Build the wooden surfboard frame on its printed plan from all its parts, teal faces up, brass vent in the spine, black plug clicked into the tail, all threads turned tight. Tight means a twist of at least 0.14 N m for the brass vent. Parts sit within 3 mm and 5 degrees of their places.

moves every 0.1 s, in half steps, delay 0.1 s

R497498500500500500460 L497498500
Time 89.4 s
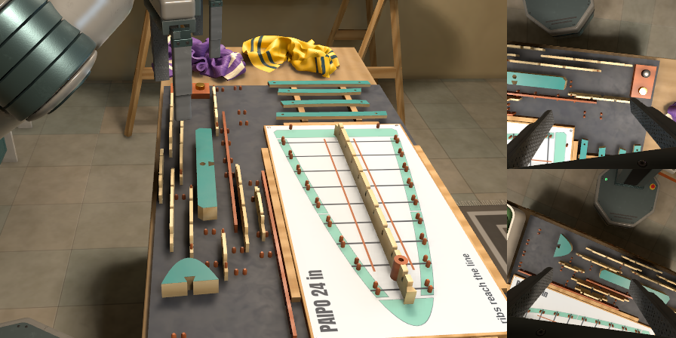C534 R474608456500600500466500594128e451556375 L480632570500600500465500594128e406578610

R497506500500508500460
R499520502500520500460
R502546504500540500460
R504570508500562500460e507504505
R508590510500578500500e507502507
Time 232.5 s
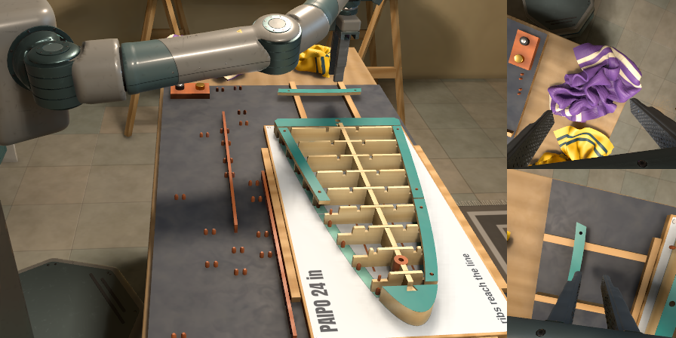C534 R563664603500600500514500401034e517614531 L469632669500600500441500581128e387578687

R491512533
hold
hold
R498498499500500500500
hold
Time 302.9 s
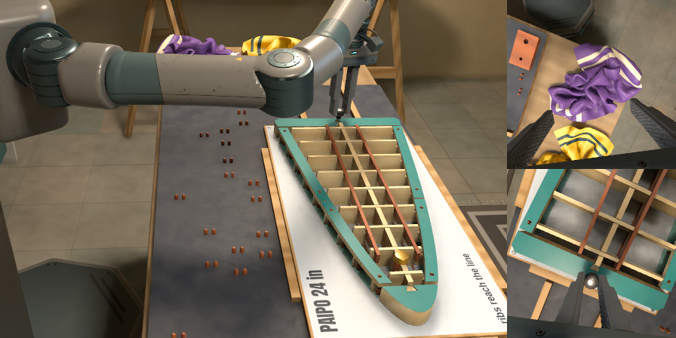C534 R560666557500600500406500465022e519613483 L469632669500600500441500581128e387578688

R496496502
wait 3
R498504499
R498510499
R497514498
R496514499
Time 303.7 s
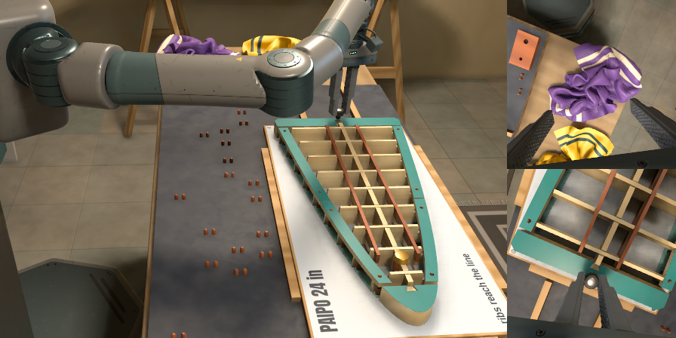C534 R560667557500600500406500465022e520613483 L469632669500600500441500581128e387578688

R496514499
R497514500
R497510500
hold
hold
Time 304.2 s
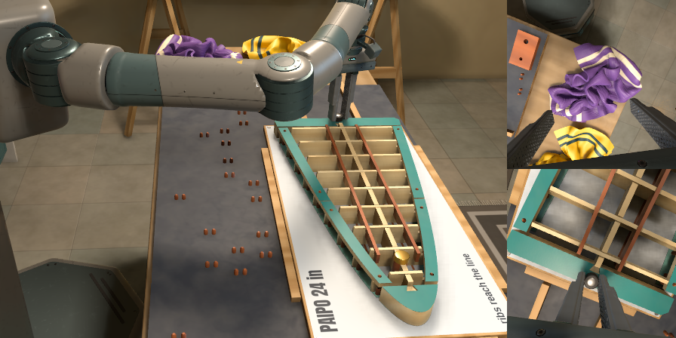C534 R560671557500600500406500465022e520614483 L469632669500600500441500581128e387578688

hold
R497504500
R497510500
R497516500
R497522500
R497522500500500500500
hold
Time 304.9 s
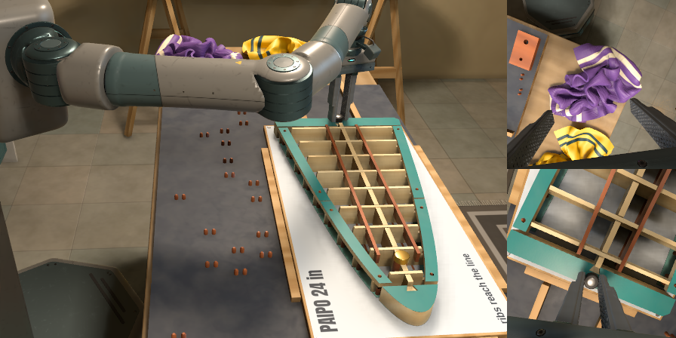C534 R560671557500600500406501465022e520615483 L469632669500600500441500581128e387578688

R497512500
R497504500
R497496500
R497490500
R497488500
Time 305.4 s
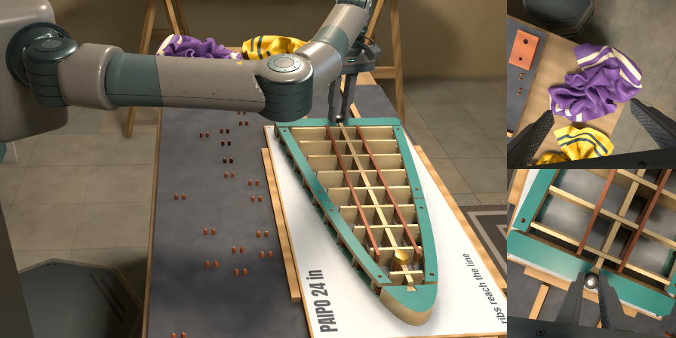C534 R560671557500600500406500465022e520615483 L469633669500600500441500581128e387578688

hold
hold
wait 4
R497498500
R497502500
R497504500
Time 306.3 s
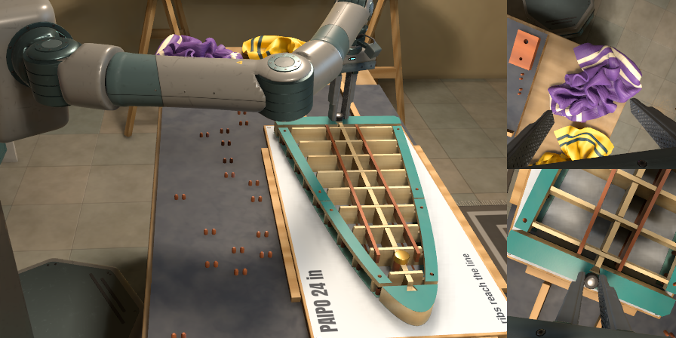C534 R560670557500600500406500465022e520614483 L469632669500600500441500581128e387578688

R497506500500500500510
R496502499500500500509
R497500498
hold
hold
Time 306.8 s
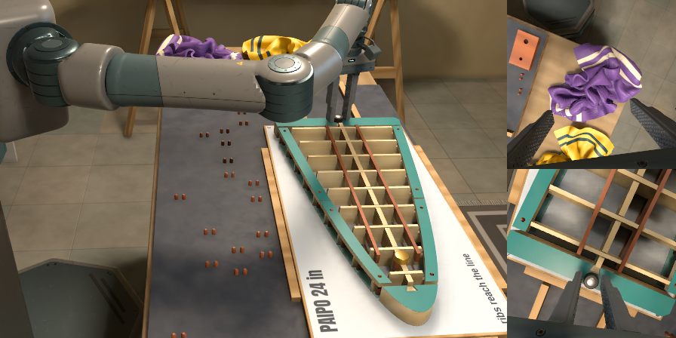C534 R560671557500600500406500465031e520615483 L469632669500600500441500581128e387578688

hold
R497482500
R496462499
R487428491
R473404476
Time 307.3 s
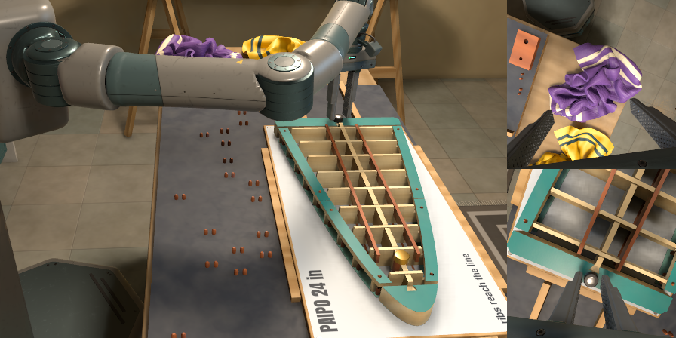C534 R560668557500600500406500465031e520614483 L469632669500600500441500581128e387578688

R451392456
R432392437e479442439
R422400430e472430429
R423408432e468430431
R436428445e472446446
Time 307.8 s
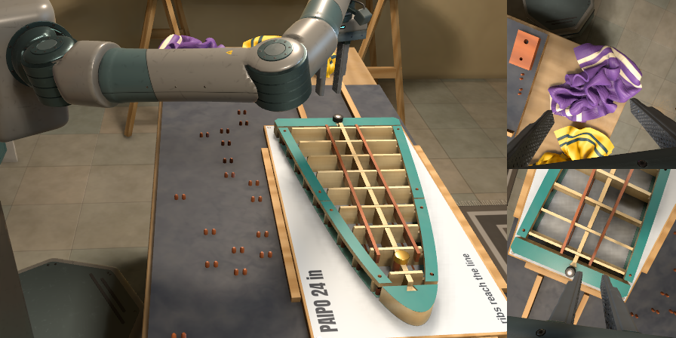C534 R549647547501600501406501465031e516604473 L469632669500600500441500581128e387577688

R453448462e478456465
R473470479e487470484
hold
hold
R496498499
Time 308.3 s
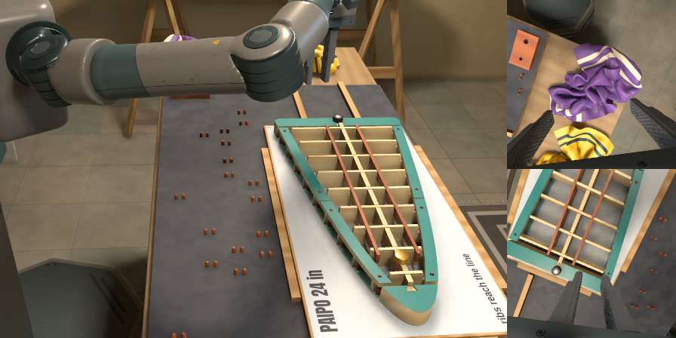C534 R542639540500600500406500465031e511595464 L469632669500600500441500581128e387578688

hold
hold
hold
hold
hold
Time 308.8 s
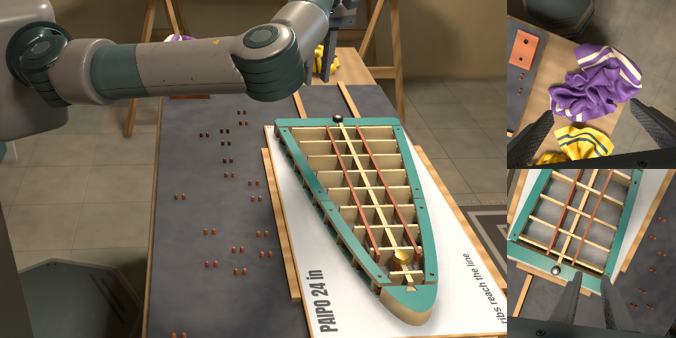C534 R542639540500600500406500465031e511595464 L469632669500600500441500581128e387578688

hold
hold
hold
hold
hold
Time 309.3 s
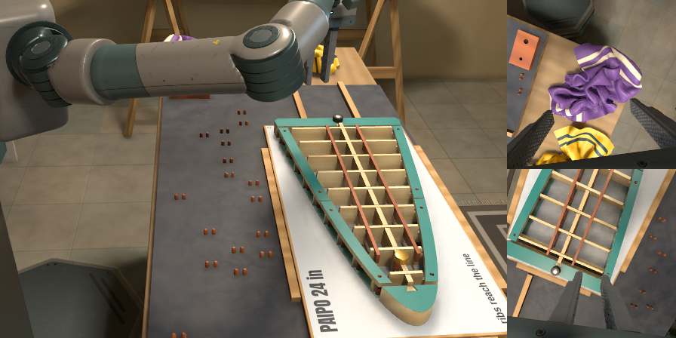C534 R542639540500600500406500465031e511595464 L469632669500600500441500581128e387578688

done
